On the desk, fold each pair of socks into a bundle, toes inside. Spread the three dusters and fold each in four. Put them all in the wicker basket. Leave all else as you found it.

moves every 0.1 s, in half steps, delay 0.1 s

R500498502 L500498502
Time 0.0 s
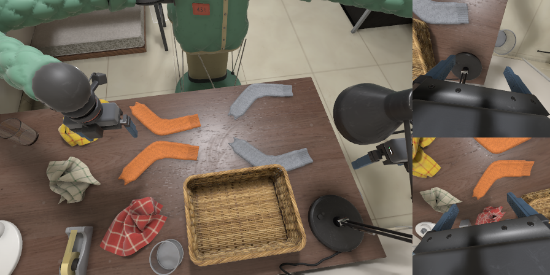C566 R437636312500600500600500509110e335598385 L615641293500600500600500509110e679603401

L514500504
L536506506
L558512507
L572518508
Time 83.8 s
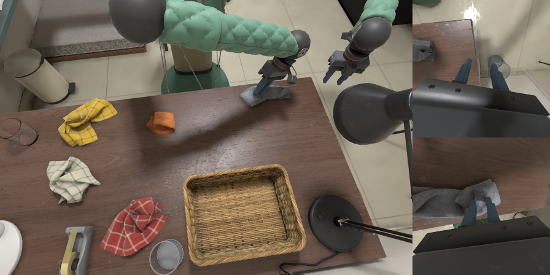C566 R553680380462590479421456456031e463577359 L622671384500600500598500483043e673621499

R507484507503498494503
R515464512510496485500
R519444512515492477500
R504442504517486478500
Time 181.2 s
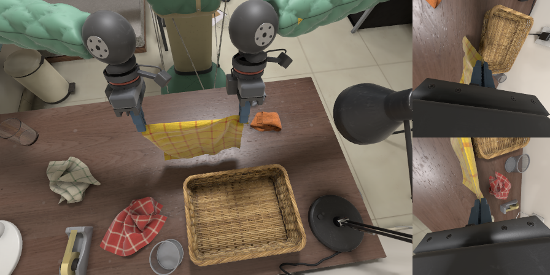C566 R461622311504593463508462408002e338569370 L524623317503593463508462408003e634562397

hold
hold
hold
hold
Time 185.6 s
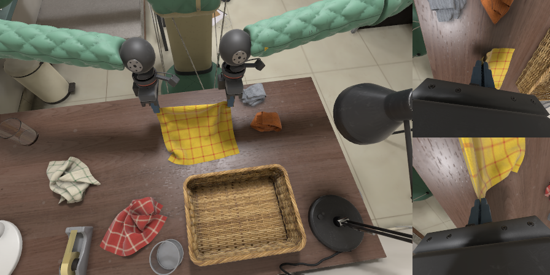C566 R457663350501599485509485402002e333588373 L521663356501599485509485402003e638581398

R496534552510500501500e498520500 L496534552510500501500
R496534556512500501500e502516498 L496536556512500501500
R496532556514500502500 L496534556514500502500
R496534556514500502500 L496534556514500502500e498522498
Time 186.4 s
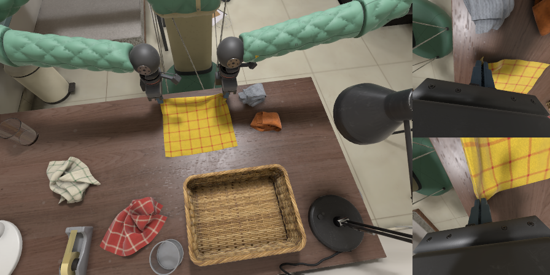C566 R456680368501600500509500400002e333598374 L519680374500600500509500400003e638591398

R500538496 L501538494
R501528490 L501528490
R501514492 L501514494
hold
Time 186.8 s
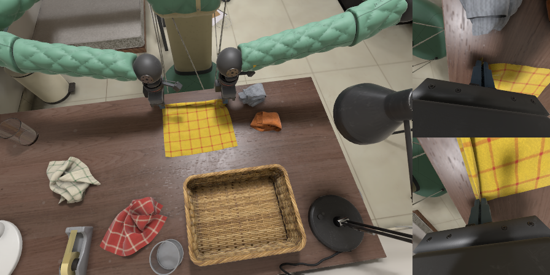C566 R456686367501600500509500400002e333601374 L519687373500600500509500400003e637595397

L502498500
hold
hold
R500510504 L500504502
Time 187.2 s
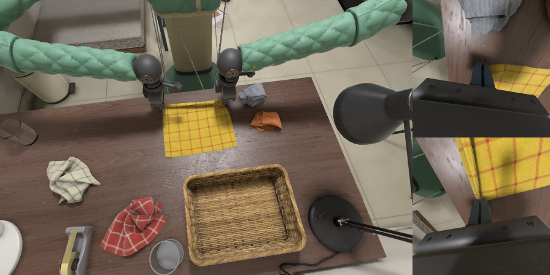C566 R456686366501600500509499400002e333601374 L520687372500600500509500400003e637595398

R500514504500500502510 L500508504500500500505
R499514506502500502505 L500508504
R501506506502500500508 L500504504500500500511
R501500508 L499500506e493496493
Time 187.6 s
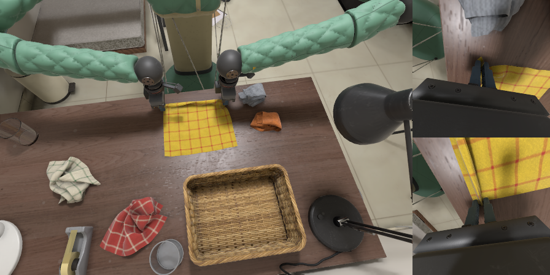C566 R456688367500600500509500400005e334602374 L519688373500600500509500400014e637596398

R501500508498500500515e504500496 L499500508500500498508e497500494
R499500510 L499500510e498502496
R499500510500500500508 L499500512500500500508
R499500512 L499500512
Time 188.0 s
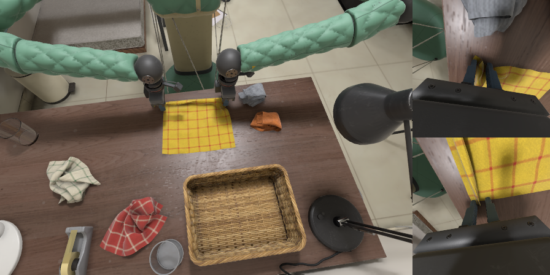C566 R456688368500600500509500400028e334602374 L519688374500600500509500400030e637596397

R499500512500500500508 L499500512500500500509
R498500514 L498500514
R498500514500500502506 L498500514502500500507
R498500514 L498500514
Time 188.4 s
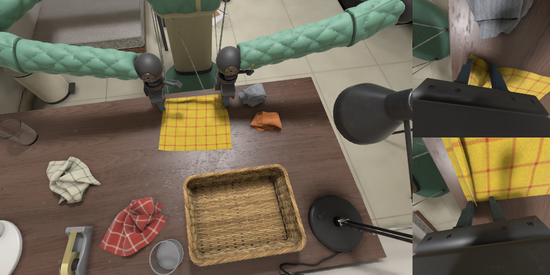C566 R455688371500600500509500400042e333602374 L519688376500600500509500400046e637596398

R498500514500500500504 L498500514500500500504
R499500512 L498500514
R499500510 L499500512
hold
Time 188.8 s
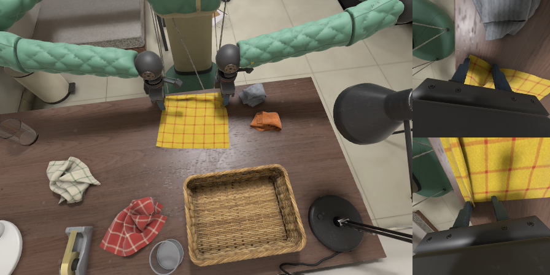C566 R455688372500600500509500400046e333603374 L519688379500600499509499400050e638597398

hold
R500500504
hold
R500498504 L500498504
R500488502 L500486504
R500472500 L500472500
R501456492 L501456492
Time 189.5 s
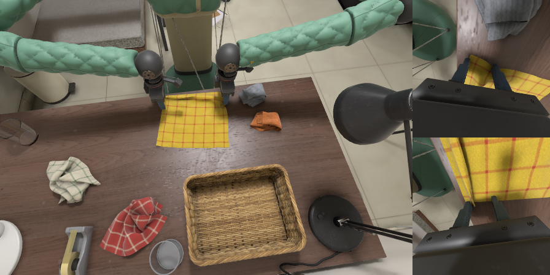C566 R455687373500600500509500400046e333602374 L519687379500600500509500400050e638595398

R504448482 L504450482
R505450470e507468491 L506450468e502466500
R507458458 L507458457
R510464449 L508464451
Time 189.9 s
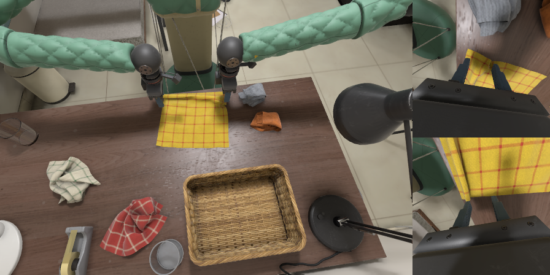C566 R456677368500600500509500400046e333595373 L520677373500600500509500400050e639589399

R510470447 L510472451
R510474443 L510474447
R513478437 L510476443500500500497
R513480435e524488481 L511480441e489488487
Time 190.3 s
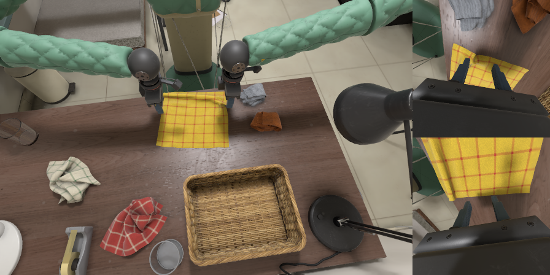C566 R458671355500600500509500400046e336593371 L522671362500600500509500400050e638586398

R511484435500500500503 L510486443e485492486
R511490435 L508490443e487498487
R511494435 L508494443e484504484
R511498437 L508498445e486506484
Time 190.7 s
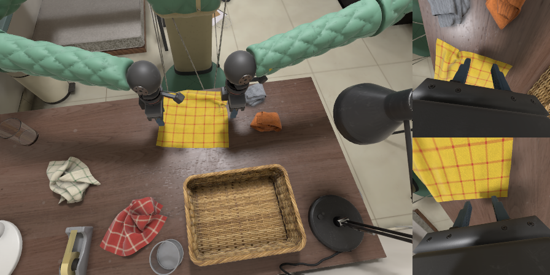C566 R461669341500600501509501400049e340591368 L524669349500600500509501400047e637584396

R511500439 L508500447e482506482
R510504443 L508504451e482504482
R508508449498500500500 L507508457
R507504455 L506504462
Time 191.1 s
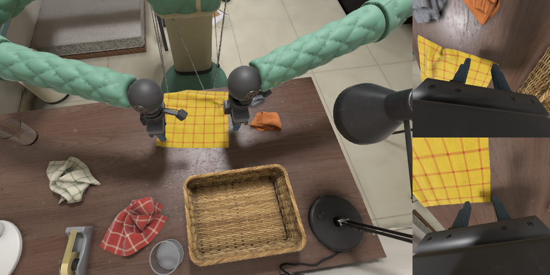C566 R463670328500600501509501400049e345591364 L526670338500600501509501400047e634584394

R506504466 L503504472
R504502484 L502502486
hold
hold
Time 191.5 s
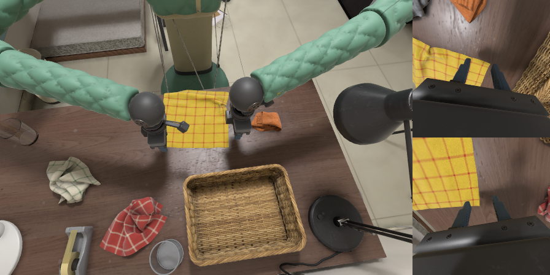C566 R464671321500600500509500400049e347592363 L527671332500600500509500400047e633585393

hold
R491502509500502500500 L492500499500502500500
R484506518500504500500 L486504498500504500500
R479510526500504500500 L478508498500504500500
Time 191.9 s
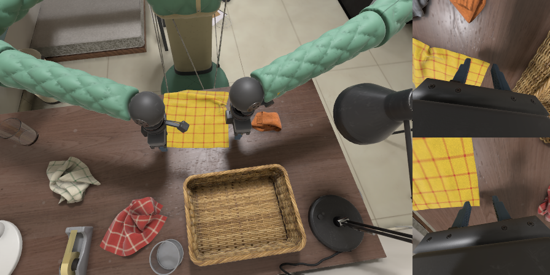C566 R463672323500600500508500400049e345592364 L526672332500600500508500400047e632585392

R477512530500506500497e485504510 L476512497500506500500
R474516531500506500500 L476518495500506500500
R477518530500508500500 L478520496498506500500
R481524526500508500500 L482524498498508500500
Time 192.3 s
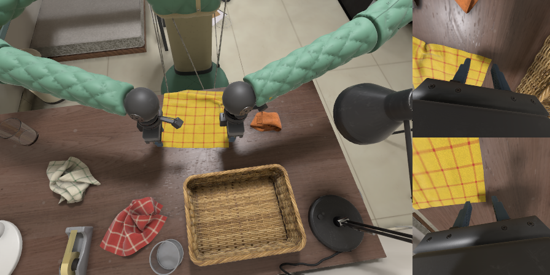C566 R458675328500600500504500400046e340593368 L521675331500600500504500400047e628587388

R486524519500508500500 L486524500500508500500
R493526511500506500500 L492526501500506500500
R497528508500504500500 L498528502500504500500
R500530504 L500530502
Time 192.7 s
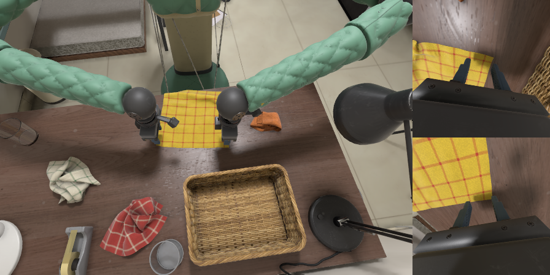C566 R456681332501600500498500400046e339597369 L518681330500600500499500400047e626591386

R500530502 L500530502
R500526502 L500526502e487516490
R500520502 L502522502
R500510502
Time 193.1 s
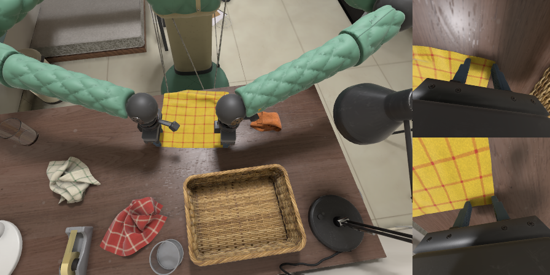C566 R456688332500600500498500400046e339600369 L518688330500600500498500400047e625593385

L500502502
L500500502500502500497
L500500502500502500508
L500500502500500500490
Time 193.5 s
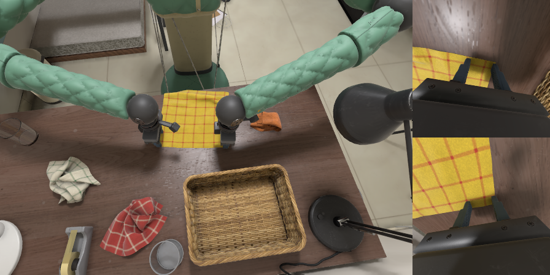C566 R456688332500600500498500400046e339600369 L518688330500600500497500400044e625593385

hold
hold
L500500502500500500509
hold
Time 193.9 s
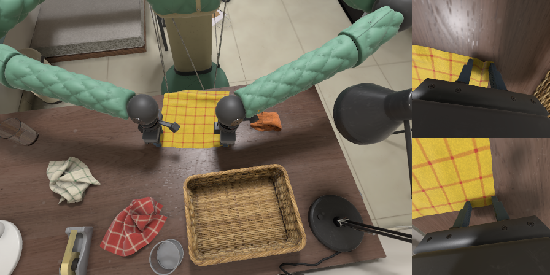C566 R456688332500600500498500400046e339600369 L518688330500600500498500400036e625593385

hold
hold
R500500498500500500493 L500500500500500500494
R500500496500500500490 L500500496500500500490
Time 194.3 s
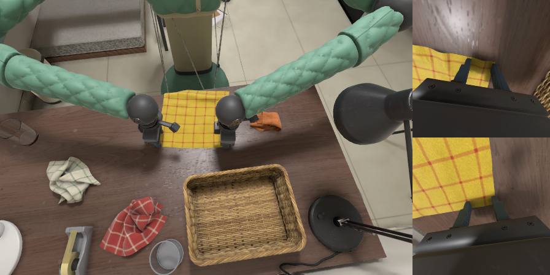C566 R456688332500600500498500400046e339600369 L518688330500600500498500400045e625593385

R501500494500500500490 L500500496
R500500496500500500490 L500500496500500500492
R500500496 L500500496
R498500496500500502496 L500500496500500500494
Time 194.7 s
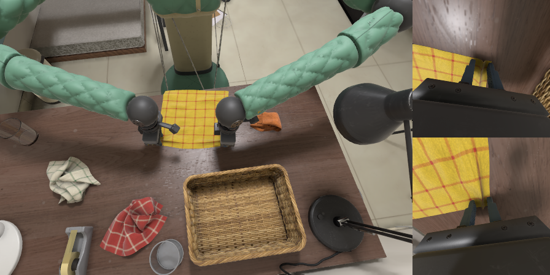C566 R456688330501600500498500400026e340600369 L518688329500600500497500400028e624593385

R499500494 L500500496
R501500494500500500494 L500500496498500500495
R501500494 L500500496
R500500496498500500495 L500500496500500500494
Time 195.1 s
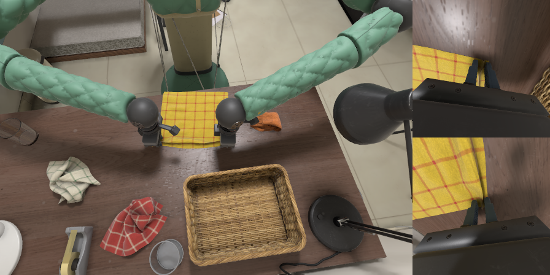C566 R456688329500600500498500400016e340600368 L518688328500600500497500400017e624593385

R501500494 L501500494
R499500494500500500496 L500500496500500500497
R499500494 L498500496
R501500494500500500495 L498500496500500500495
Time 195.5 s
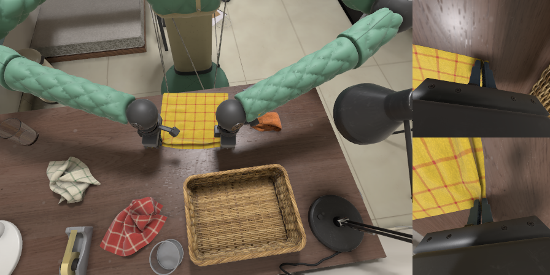C566 R455688327500600500498500400005e340600368 L518688327500600500497500400007e624594384

R501500494 L501500494
R500500496 L500500496
L500500498
hold
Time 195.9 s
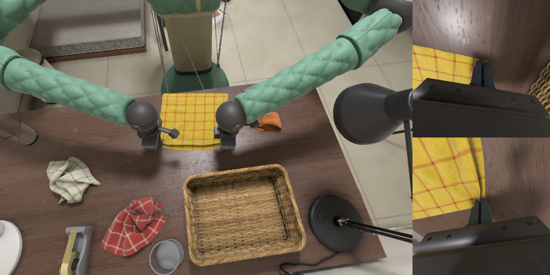C566 R455688326500600500498500400002e341600368 L518688326500600501497501400003e623594384

hold
R499496488 L502496486
R499490476 L501490474498498500500
R501478476494500499500 L498478478494498499500
R502464486488500501500e505482494 L499464488488500501500e496484498
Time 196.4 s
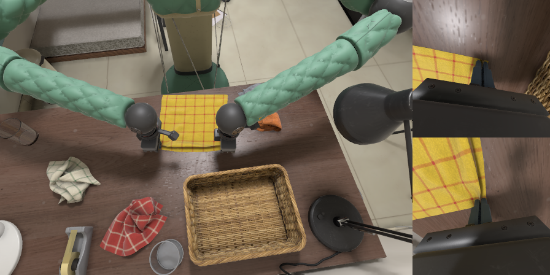C566 R455687323500600500498500400002e341599368 L518688322500600500498500400003e622593383

R502450498482500500500e498472498 L500450498482500500500e507476507
R501444506480500502500e496476502 L501444506480500502500e517478510
R500448518480500502500 L500448518480500502500
R500460532482500500500 L501460530482500500500
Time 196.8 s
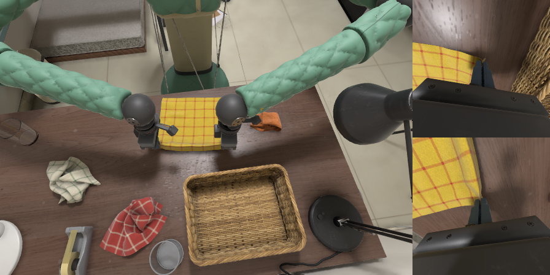C566 R455677323500599487498487401002e338593369 L518677322499599487498487401003e626587387

R501466542482500500500 L501466540482500500500
R503472549484500500500 L501472548482500500500
R500478550484500500500 L502478553484500500500
R500482550484500500500 L502484553486500500500
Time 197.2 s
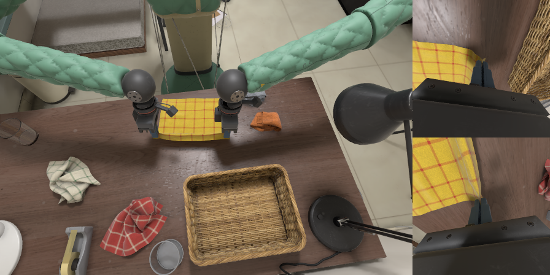C566 R456671331500597475498475403002e335591372 L518671331500597474498474403002e632585392

R502488553484500500500e498500502 L502488551484500500500e517500514
R502492553484500502500 L500492550484500500500
R502496553484500502500 L500496552486500500500
R502502555486500500500 L502502555486500500500
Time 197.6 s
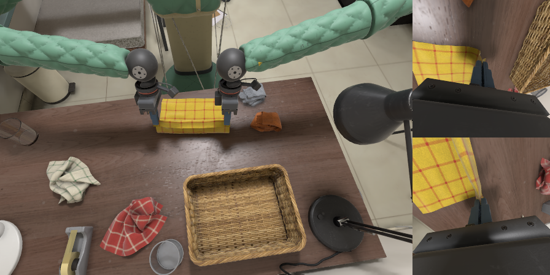C566 R456669342499593463498463407002e334592373 L518669341499593463498463407002e636585396

R502508555486500500500 L502506555484500500500
R500510550484500500500 L500510550484500500500
R500516550482500500500e509524495 L501516548482500500500
R501522548482500500500e517526492 L501522546482500500500
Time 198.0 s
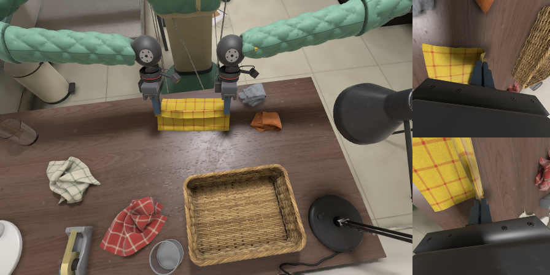C566 R456671353499588453498453412002e334596373 L519671352499588453498453412003e639591399

R503528545484500502500 L501528544484500500500
R502530536486500500500 L502532536486500500500e498536504
R501536528490500501500 L501536528e498532502
R500538520 L500538522496502500500e494528499
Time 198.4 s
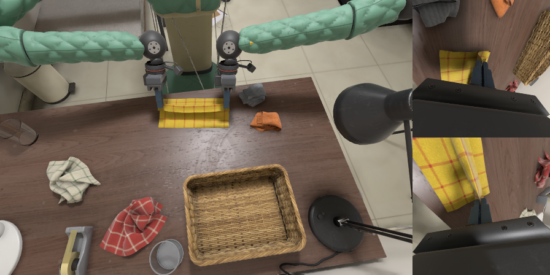C566 R456677361499582443498443418002e337603371 L519678361499582443499443418003e640598400

R498536514 L498536516
R499528510 L499526510
R499516506 L499514506
hold
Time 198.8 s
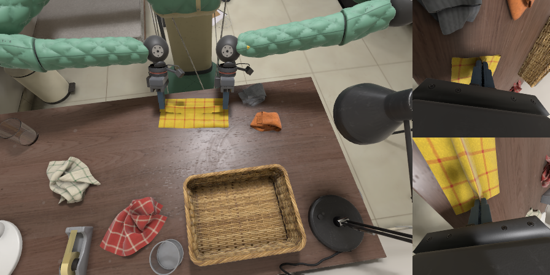C566 R456685364499582442499442418002e339608371 L519685363499582443498443418003e639602400

hold
hold
R500498502
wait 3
R498496496500500500510 L500496496500500500510
R499496490500500500511 L499494490500500500511
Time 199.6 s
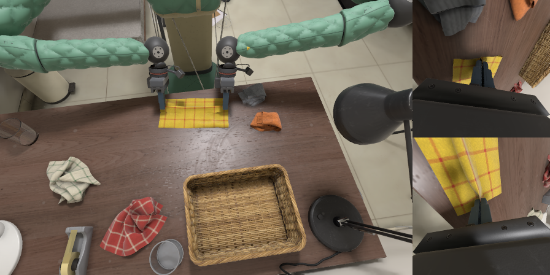C566 R456685364499582443499442418002e338608371 L519685363498582443498443418003e639602400

R499494488 L499494488
R499492488500500500510 L499492488500500500510
R499490488 L499490488
R499490490500500500510 L499490490498500500510
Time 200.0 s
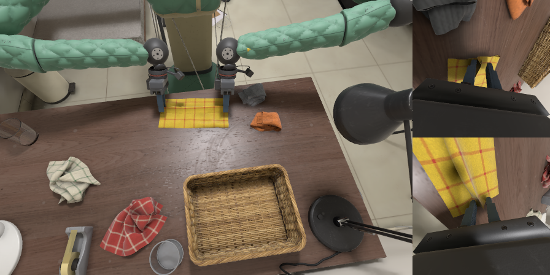C566 R456684361499582443498443418023e338606371 L519684360499582443498443418024e639601400

R499492494 L499492494
R500492498500500500510 L500492496500500500510
R500492500 L500490498
R500492502 L500490502
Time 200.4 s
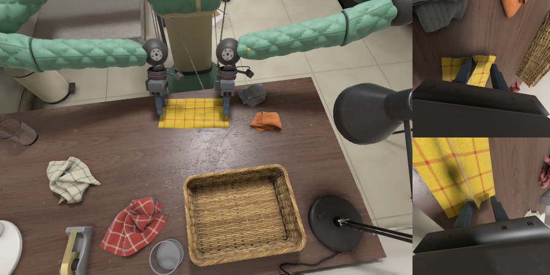C566 R456683359499582443498443418043e337605371 L519683359499582443498443418044e639600400

R501492512506500499500 L499492512506500499500
R502494522514500500500 L500494522514500500500
R500494534520500498500e496488502 L500494534520500500500
R499492540522500498500 L501494542522500500500
